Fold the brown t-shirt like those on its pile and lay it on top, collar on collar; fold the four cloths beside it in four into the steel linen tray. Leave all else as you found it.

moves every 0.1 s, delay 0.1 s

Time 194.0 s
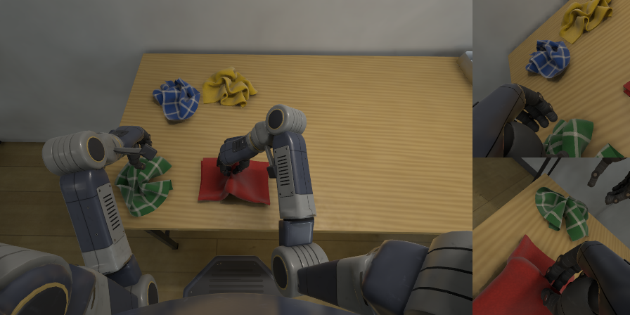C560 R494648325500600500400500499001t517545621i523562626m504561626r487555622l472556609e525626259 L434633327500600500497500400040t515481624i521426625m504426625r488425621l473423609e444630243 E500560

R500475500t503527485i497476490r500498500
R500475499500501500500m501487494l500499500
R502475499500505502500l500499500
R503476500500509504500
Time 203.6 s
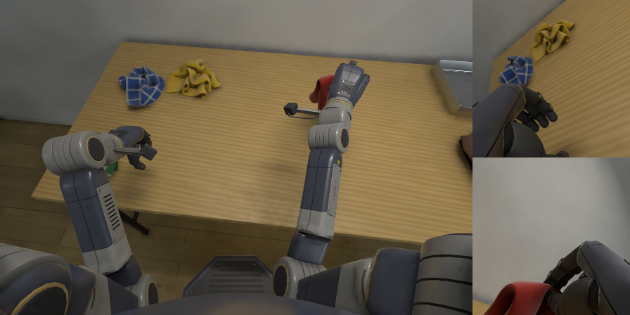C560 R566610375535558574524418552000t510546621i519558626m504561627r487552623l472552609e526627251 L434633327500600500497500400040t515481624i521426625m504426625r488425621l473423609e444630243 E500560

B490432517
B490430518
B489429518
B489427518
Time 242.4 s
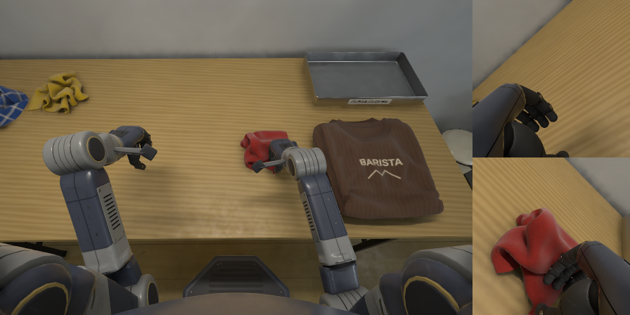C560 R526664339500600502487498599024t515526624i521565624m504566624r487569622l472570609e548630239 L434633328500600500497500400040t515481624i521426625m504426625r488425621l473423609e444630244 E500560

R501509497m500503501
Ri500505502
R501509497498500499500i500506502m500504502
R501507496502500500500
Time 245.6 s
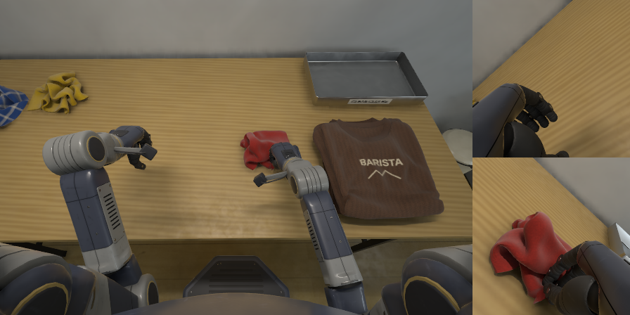C560 R526664338497598517487483598000t515559618i521561625m504541621r487550622l472552610e549629229 L434633328500600500497500400040t515481624i521426625m504426625r488425621l473423609e444630244 E500560

R500494495t504520486m501497498
R500491494t505519487
R500489494
R500488495
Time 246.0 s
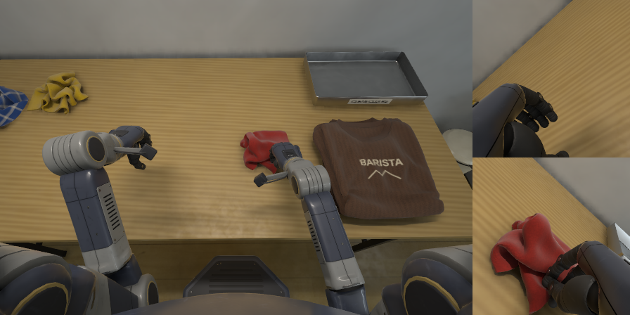C560 R526661336497599517487483598000t514560618i522561625m504541621r487550622l472552610e549628227 L434633328500600500497500400040t515481624i521426625m504426625r488425621l473423609e444630244 E500560

R500489496
hold
R500498498
R500499499
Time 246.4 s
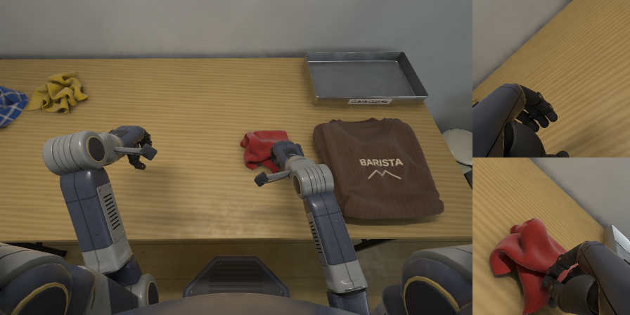C560 R526658335497599516487483598000t514560618i522561625m504541621r487550622l472552610e549628227 L434633328500600500497500400040t515481624i521426625m504426625r488425621l473423609e444630244 E500560

Rm501500499r500501500l500501499
hold
Rl500501500
R500498499500499500500t503514490i498483493m500502500r500502500l500502501
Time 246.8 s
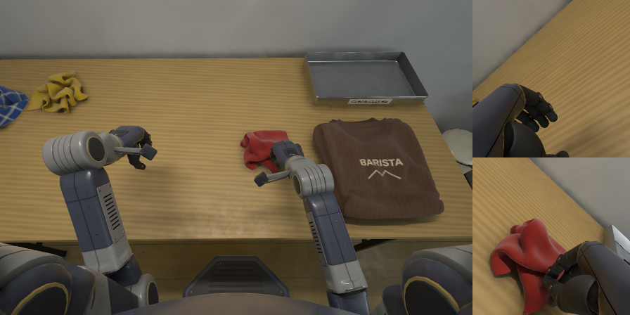C560 R526658335497599516487483598000t516559618i522562625m505541620r487551622l472553609e549628227 L434633328500600500497500400040t515481624i521426625m504426625r488425621l473423609e444630244 E500560

R500496499499496499500t500494501i499494498m499513504r500509500l498509501
R500493499497493499500t500474506i499507500m500527506r500521501l499516501
R500490498496490499500t499461507i500512501m499528506r500517500l500517500
R501487498495488498500r501509499
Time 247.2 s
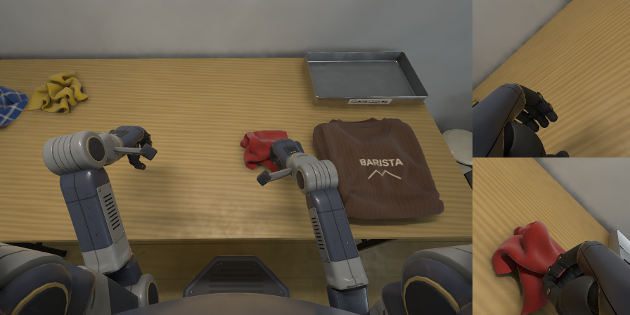C560 R526655335497599512477487597011t516539623i522568625m505563625r487568622l471568610e549629230 L434633328500600500497500400040t515481624i521426625m504426625r488425621l473423609e444630244 E500560

R500485498494486498500i499507500m499511500r500507499l501508499
R500485498494486498500m500506500l501506499
R500486498494487498500t500497500m500504500r500505500
R500488498495489498500
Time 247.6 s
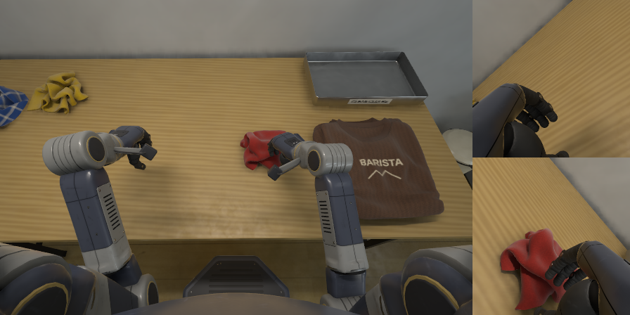C560 R526649334499600503458496591039t515520625i521574625m504574625r487575621l472577609e547630240 L434633327500600500497500400040t515481624i521426625m504426625r488425621l473423609e444630244 E500560

R500491498497492499500
R500494498498495500500
hold
hold
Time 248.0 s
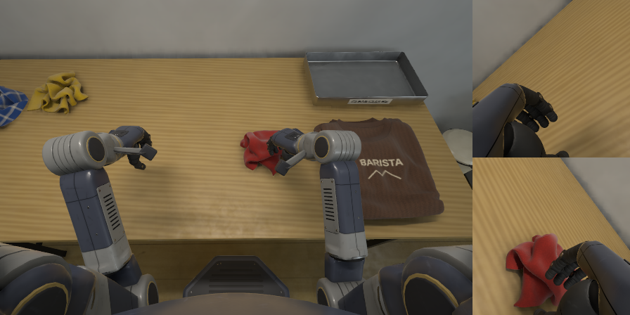C560 R526647333500600500450500587040t515519625i521574625m504574625r488575621l472577609e547630244 L434633327500600500497500400040t515481624i521426625m504426625r488425621l473423609e444630244 E500560

hold
Rt500499500i500501501m500499500
Rt500493501i499509502m500490495r500494498l500498500
Rt500482501i497520501m501478480r501478487l503484497
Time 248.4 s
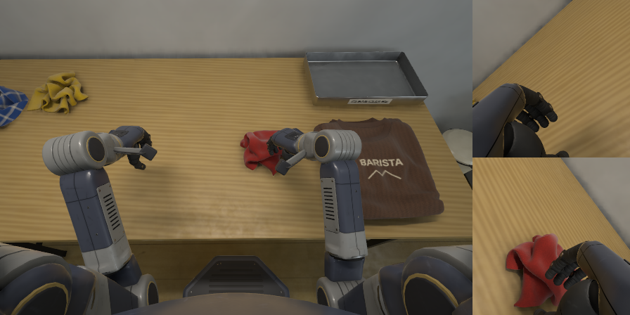C560 R526647333499600500450500587042t515518625i520577626m504572624r488574621l472577609e547630244 L434633327500600500497500400040t515481624i521426625m504426625r488425621l473423609e444630244 E500560

Rt500474499i495526498m502472461r502467467l506469483
Rt500476497i496521496m502481457r502472453l506465462
Rm501493472r501488461l503479457
Rr501498478l501494470
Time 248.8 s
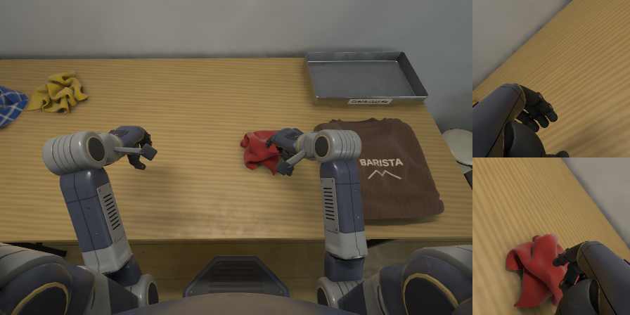C560 R526647333499600500450500587069t515490623i516604624m506544578r490539574l478538573e547630244 L434633327500600500497500400040t515481624i521426625m504426625r488425621l473423609e444630244 E500560

Rm500499496l500500487
Rl501500496
R500500499500499500500t500514502i499485502r500501499
R500500500500497500500t500517502i499481502m500500499r500501499
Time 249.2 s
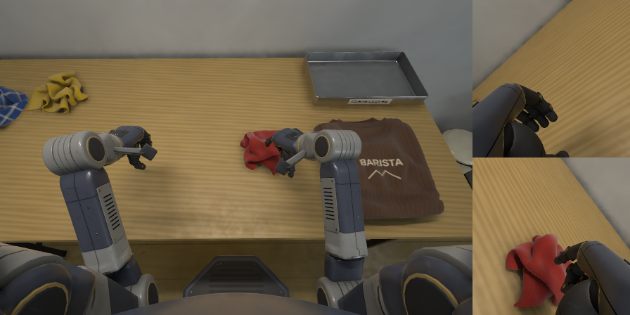C560 R526647333499600500450500587067t515491623i515602624m506543575r490540567l479539560e547630244 L434633327500600500497500400040t515481624i521426625m504426625r488425621l473423609e444630244 E500560

R501500501500495500500t500516501i500483501
R501500501500492500500t500511500i500488500
R500500501500490500500t500511500i500488500
R501500502500489500500t500505500i500496500
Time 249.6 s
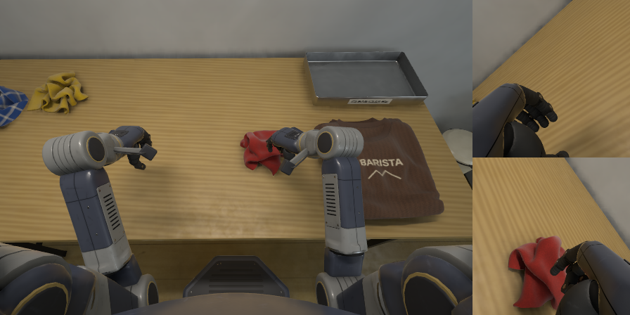C560 R526647334500600499440500580038t515509625i515581625m506543574r490540566l479539560e547630247 L434633327500600500497500400040t515481624i521426625m504426625r488425621l473423609e444630244 E500560

R501500502500488500500t501517498i502485498m500500498r500500498l500500498
R500501501500488500500t500503500i500497500m500500501r499500500l500500499
R500502501500488500500t500503500m500500501
R500501501500488500500t500506499i500495499m500500501r500500501
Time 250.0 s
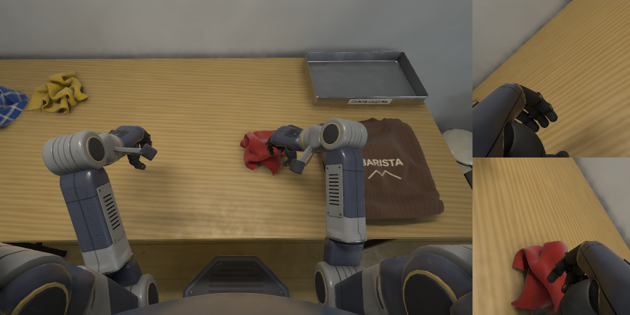C560 R526648335500600499427500568026t515518624i515574625m506543574r490540566l479539559e547630251 L434633327500600500497500400040t515481624i521426625m504426625r488425621l473423609e444630243 E500560

R500501501500488500500t500501500i500501500
R501502501500488500500t500499500
R501503501500488500500
R500503500501488500500
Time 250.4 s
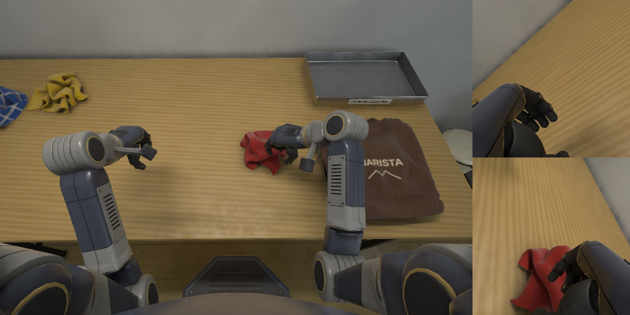C560 R526649336500600499416500554025t515519624i515574625m506543574r490540566l479539559e547630256 L434633327500600500497500400040t515481624i521426625m504426625r488425621l473423609e444630243 E500560

R500503500500488500500
R500503500500488500500
R500503500500488500500
R500505500500488500500
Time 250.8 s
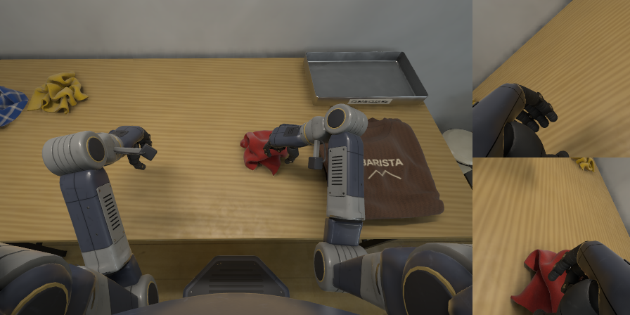C560 R526650336500600499407500537026t515518624i515575625m506543574r490540566l479539559e548629260 L434633327500600500497500400040t515481624i521426625m504426625r488425621l473423609e444630243 E500560

R500507500500488500500
R500509499500488500500
R500510499500488500500
R500511499500489500500
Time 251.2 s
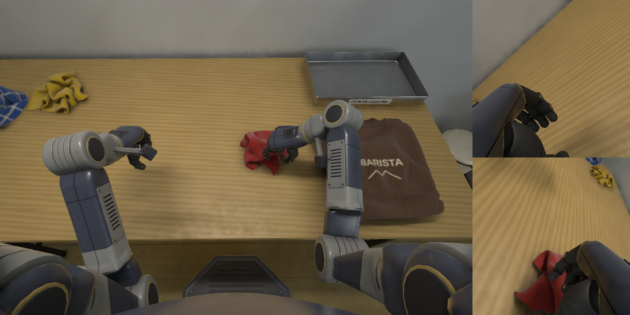C560 R526654336500600499402500520026t515518624i515575625m506543574r490540566l479539559e548628264 L434633327500600500497500400040t515481624i521426625m504426625r488425621l473423609e444630243 E500560

R500510500500492500500
R500508500500494500500
R500505499501496500500
hold
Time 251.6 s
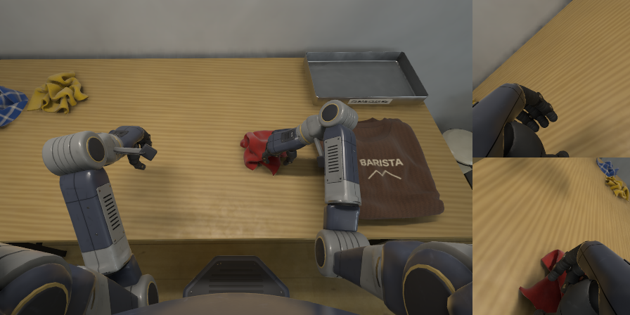C560 R526658336500600500400500510026t515518624i515575625m506543574r490540566l479539559e549628265 L434633327500600500497500400040t515481624i521426625m504426625r488425621l473423609e444630243 E500560

hold
R500499499500500500500
hold
R500501500
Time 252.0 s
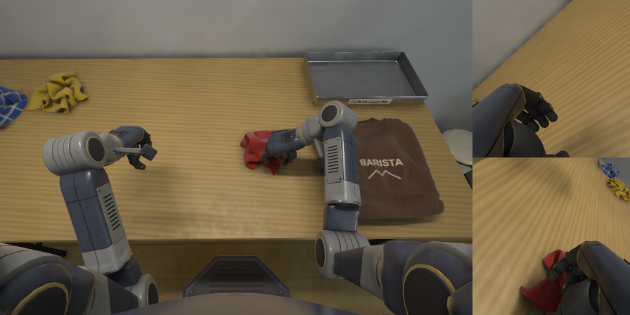C560 R526658336500600500400500509026t515518624i515575625m506543574r490540566l479539559e549628265 L434633327500600500497500400040t515481624i521426625m504426625r488425621l473423609e444630243 E500560

R500504500
R501507500
R501510500
R501512501
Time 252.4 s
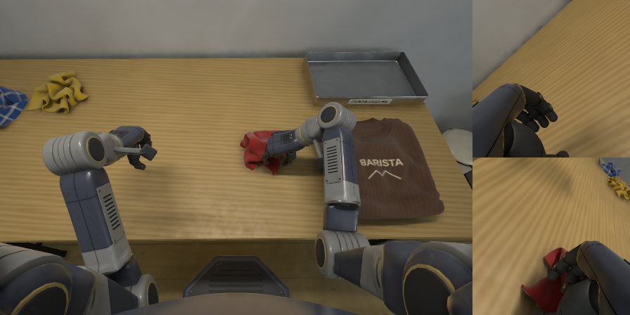C560 R526661337500600500400500509026t515518624i515575625m506543574r490540566l479539559e549628265 L434633327500600500497500400040t515481624i521426625m504426625r488425621l473423609e444630243 E500560

R500512501
R500510501
R500508500
R501505500
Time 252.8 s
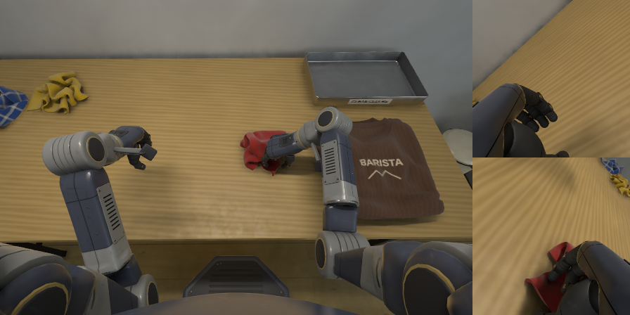C560 R526665338500600500400500509025t515518624i516574625m506543574r490540566l479539559e549628265 L434633327500600500497500400040t515481624i521426625m504426625r488425621l473423609e444630243 E500560

R501504499i499502500
Ri499502501
hold
hold
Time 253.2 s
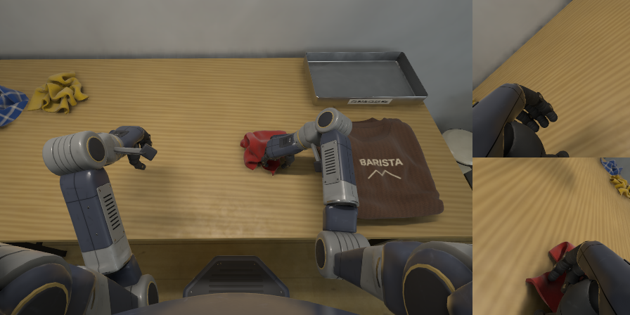C560 R526666338499600500400499509025t515518624i515574625m506543574r490540566l479539559e549628265 L434633328500600500497500400040t515481624i521426625m504426625r488425621l473423609e444630244 E500560

Rt500505500i500496500
hold
Rt500505500i500495500
Rt500504500
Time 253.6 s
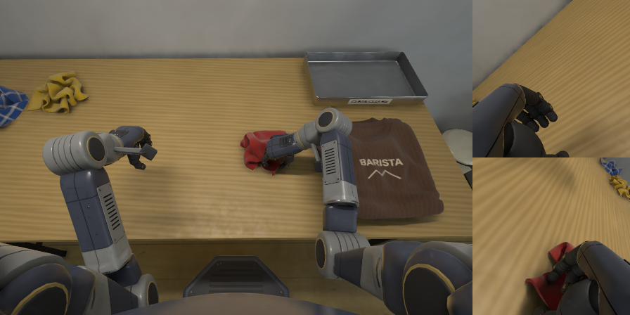C560 R526665338499600500400499509020t515523624i515573625m506543574r490540566l479539559e549628265 L434633328500600500497500400040t515481624i521426625m504426625r488425621l473423609e444630244 E500560

Rt500504500
Ri500495500
Rt500504500
Rt500504500i499500500
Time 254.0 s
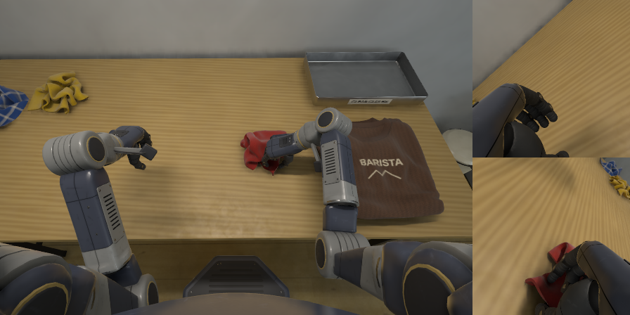C560 R526665338499600500400499509016t515527624i515571626m506543574r490540566l479539559e549628265 L434633328500600500497500400040t515481624i521426625m504426625r488425621l473423609e444630244 E500560

Rt500504500
Rt500504500
hold
Rt499503500
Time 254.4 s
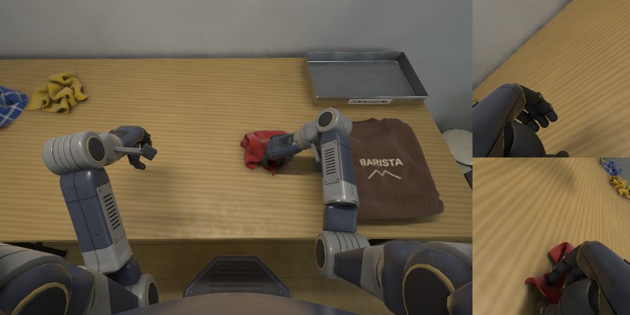C560 R526665338499600500400499509012t515531624i515572625m506543574r490540566l479539559e549628265 L434633328500600500497500400040t515481624i521426625m504426625r488425621l473423609e444630244 E500560

Rt499504500
hold
Rt500504500
Rt500504500
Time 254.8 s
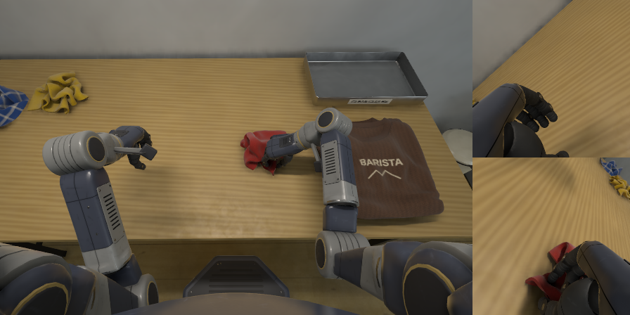C560 R526665338499600500400499509008t515535624i515572625m506543574r490540566l479539559e549628265 L434633328500600500497500400040t515481624i521426625m504426625r488425621l473423609e444630244 E500560

Rt500504500
Rt500504500
Rt500504500
Rt500504500
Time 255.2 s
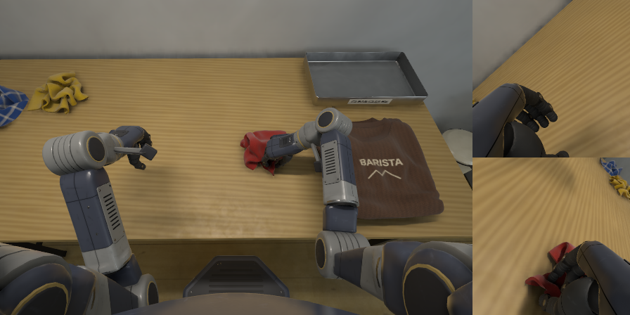C560 R526665338499600500400499509003t515540625i515572625m506543574r490540566l479539559e549628265 L434633328500600500497500400040t515481624i521426625m504426625r488425621l473423609e444630244 E500560

Rt500505500
Rt500506500
hold
hold
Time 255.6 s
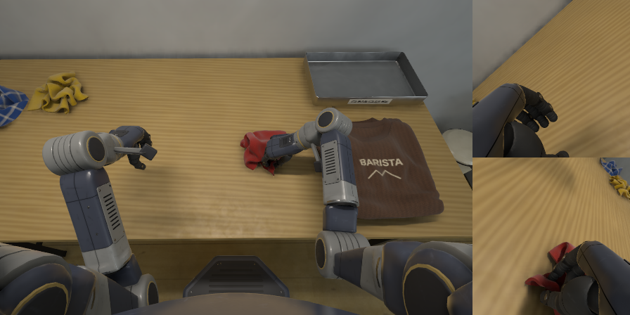C560 R526665338499600500400499509000t515545625i515572625m506543574r490540566l479539559e549628265 L434633328500600500497500400040t515481624i521426625m504426625r488425621l473423609e444630244 E500560

Rt501514495i502484497m500500499r500500499l500501499
R501501499t503528486i504470490m500500497r500500497l500501498
R501496497t505536478i507461483l501500497
R501491495t505534480i507464484m500500497r500500497l501500497
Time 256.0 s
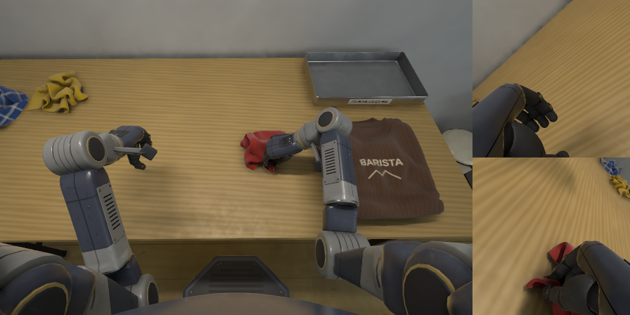C560 R526665337500600500400500509000t515551623i515567624m506544572r490540563l479539557e549628264 L434633327500600500497500400040t515481624i521426625m504426625r488425621l473423609e444630244 E500560

R501487495m500500497r500500497
R500486495m500500497r500500497l500500498
R500486495m500500497r500500497l500500498
R500489496t505534480m500500497r500500497l500501498
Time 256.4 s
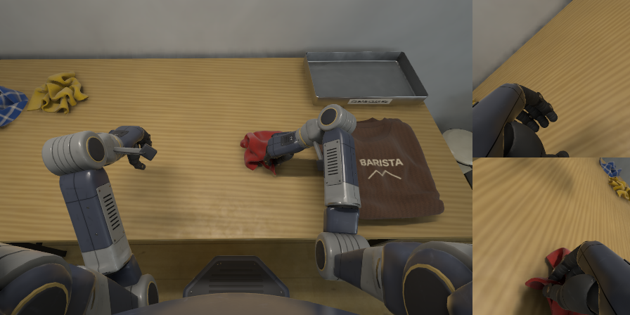C560 R527659335500600500400500509000t515551623i515566625m506544569r490540560l479539554e549628264 L434633327500600500497500400040t515481624i521426625m504426625r488425621l473423609e444630243 E500560

Rm500500497l500501498
Rm500500497r500501498l500501498
Rm500500497
Rm500500497l500501499
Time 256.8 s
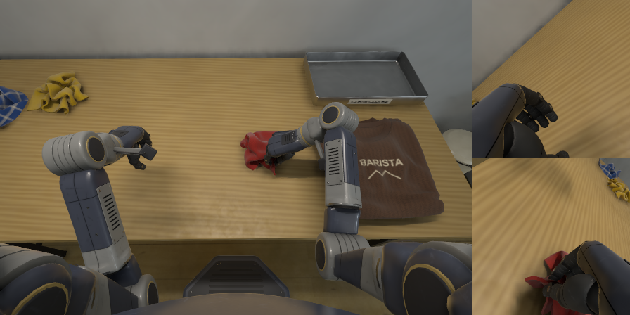C560 R527658335500600500400500509000t515552623i515567625m506545567r490541558l479541552e549628264 L434633327500600500497500400040t515481624i521426625m504426625r488425621l473423609e444630243 E500560

R500496500500501501500m500500497r499501499l500501499
R500489501500503502500
R500481503501506504500m500500497
R500474505502509506500r500501499
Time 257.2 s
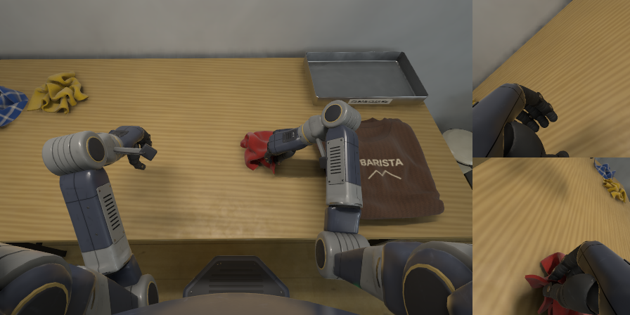C560 R526654336497600500401497514000t515552623i515567625m506546565r490542557l478542551e549628265 L434633327500600500497500400040t515481624i521426625m504426625r488425621l473423609e444630243 E500560

R500469507502511507500
R500466508501512508500r500501499
R500465508502513509500
R499466508503513508500
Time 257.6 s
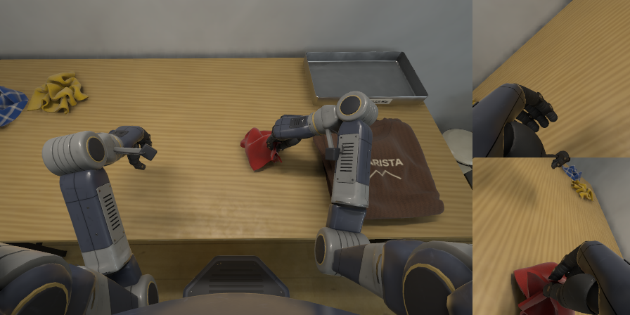C560 R526639340486599505406485531000t515552623i515567625m506546564r490542556l478542551e549627266 L434633327500600500497500400040t515481624i521426625m504426625r488425621l473423609e444630243 E500560

R499468508504513508500r500501500
R498470508506513508500
R499472508506513508500
R498473508506512507500
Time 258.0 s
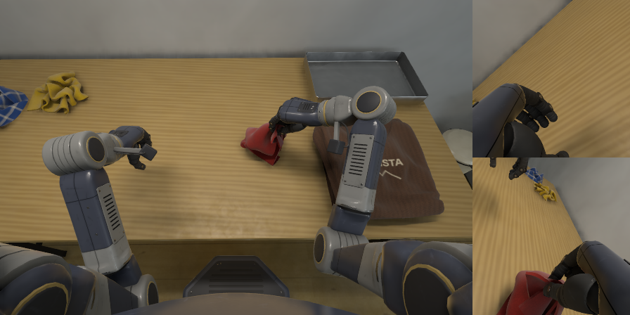C560 R525626344476596516416472547000t515552623i515567625m506546564r490543556l478542551e548627266 L434633327500600500497500400040t515481624i521426625m504426625r488425621l473423609e444630243 E500560

R498474509506512507500
R498474509506513508500
R498475509506513508500
R498475509506513507500
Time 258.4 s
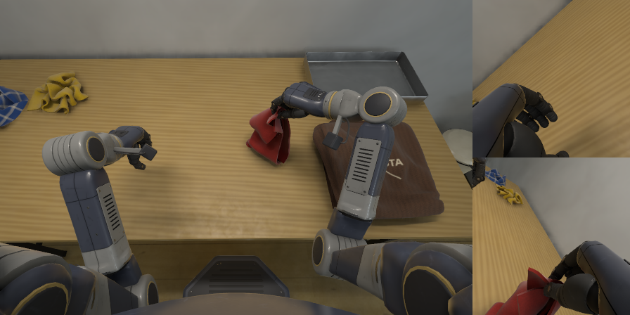C560 R524615349470591529431458559000t515552623i515567625m506546564r490543556l478542551e547628264 L434633327500600500497500400040t515481624i521426625m504426625r488425621l473423609e444630243 E500560

R498474509506513507500
R497472509506513508500
R497471509507513508500
R496470508508512507500t506533480
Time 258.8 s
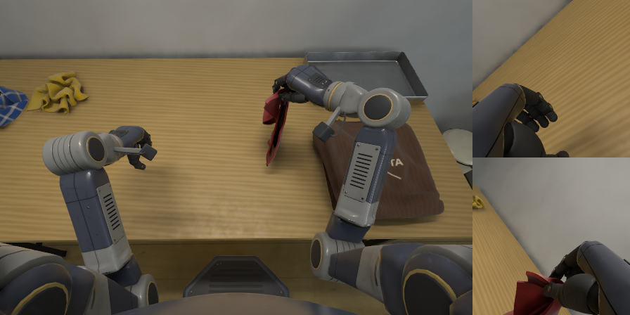C560 R523603354467584543448446566000t514552623i515567625m506546564r490543556l478542551e546628263 L434633327500600500497500400040t515481624i521426625m504426625r488425621l473423609e444630243 E500560

R496470508509511506500
R496468509510510506500i507464483
R496467509511510506500
R495466509512510505500
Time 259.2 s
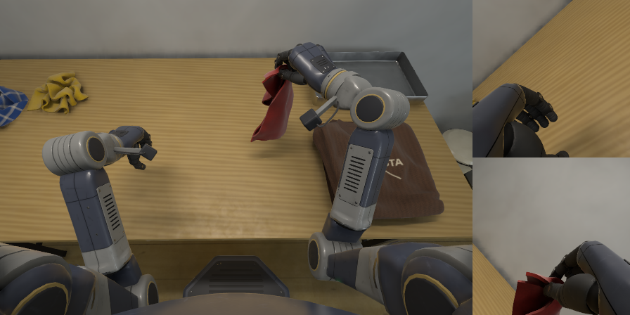C560 R521589359468574559464433565000t514552623i515567625m506546564r490543556l478542551e545628264 L434633327500600500497500400040t515481624i521426625m504426625r488425621l473423609e444630243 E500560

R494465509512510505500
R494464509512510505500
R494466509512509505500
R494468509511509505500
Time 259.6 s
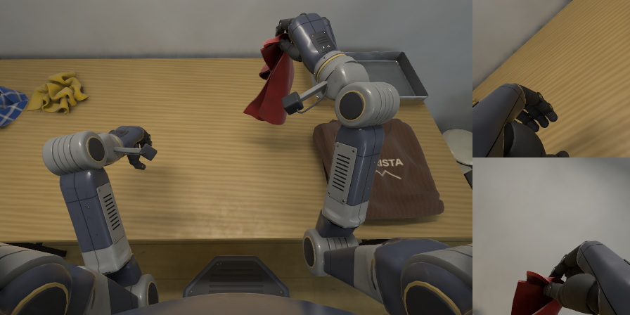C560 R519573364473560576479420556000t514553623i515567625m506546564r490543556l478542551e542627268 L434633327500600500497500400040t515481624i521426625m504426625r488425621l473423609e444630243 E500560

R495473507509508504500e488496508
R497479505507505503500e489496507
R498487503504503502500
R500494500
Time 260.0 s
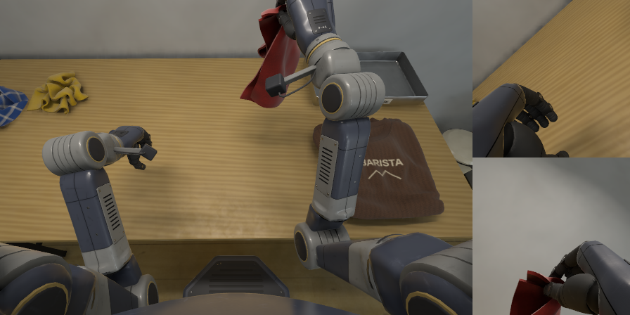C560 R517564368477551583487414549000t514553623i515567625m506546564r490543556l478542551e538625271 L434633327500600500497500400040t515481624i521426625m504426625r488425621l473423609e444630243 E500560

hold
hold
hold
hold
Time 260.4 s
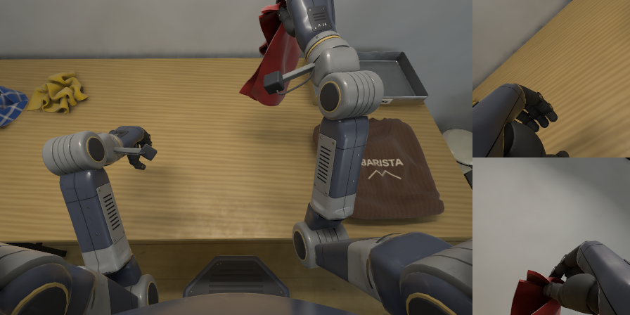C560 R517563368477551583487414549000t514553623i515567625m506546564r490543556l478542551e538625271 L434633327500600500497500400040t515481624i521426625m504426625r488425621l473423609e444630243 E500560

hold
hold
hold
hold
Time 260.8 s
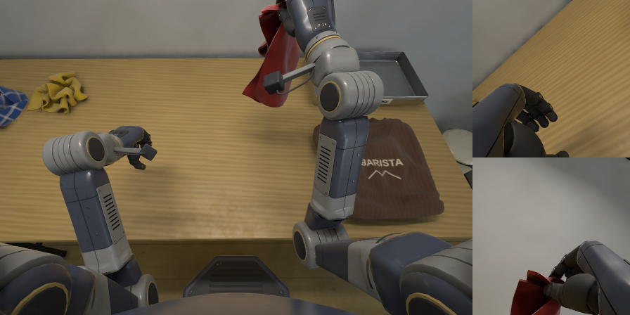C560 R517564368477551583487414549000t514553623i515567625m506546564r490543556l478542551e538625271 L434633327500600500497500400040t515481624i521426625m504426625r488425621l473423609e444630243 E500560

hold
R500499499
hold
hold
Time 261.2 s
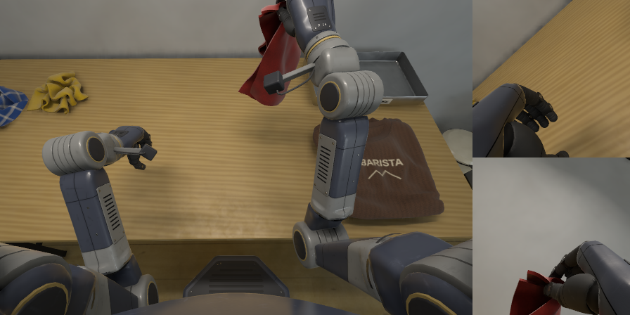C560 R517563368477551583487414549000t514553623i515567625m506546564r490543556l478542551e538625271 L434633327500600500497500400040t515481624i521426625m504426625r488425621l473423609e444630243 E500560

hold
hold
hold
hold
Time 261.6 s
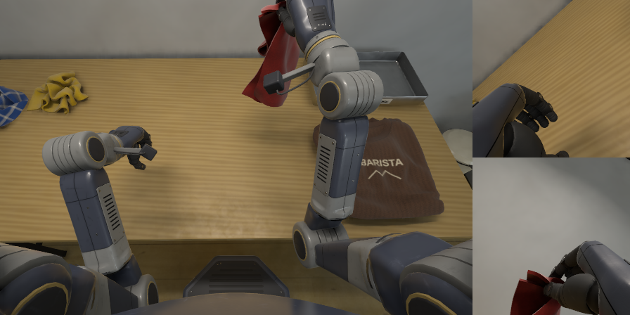C560 R517563368477551583487414549000t514553623i515567625m506546564r490543556l478542551e538625271 L434633327500600500497500400040t515481624i521426625m504426625r488425621l473423609e444630243 E500560

hold
hold
hold
hold
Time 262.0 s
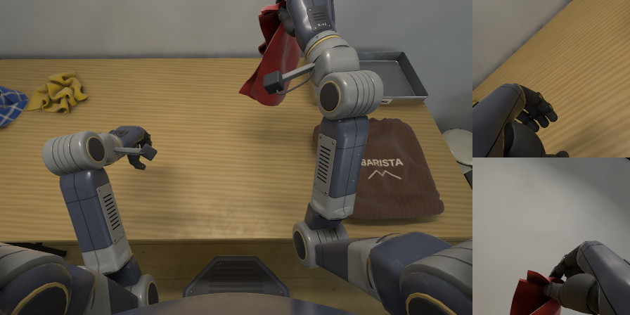C560 R517563368477551583487414549000t514553623i515567625m506546564r490543556l478542551e538625271 L434633327500600500497500400040t515481624i521426625m504426625r488425621l473423609e444630243 E500560

hold
hold
hold
hold
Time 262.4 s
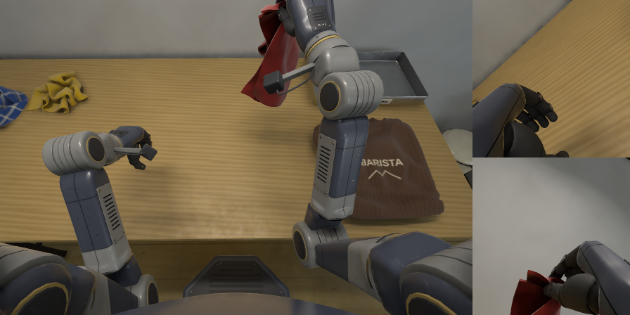C560 R517563368477551583487414549000t514553623i515567625m506546564r490543556l478542551e538625271 L434633327500600500497500400040t515481624i521426625m504426625r488425621l473423609e444630243 E500560

hold
hold
hold
hold
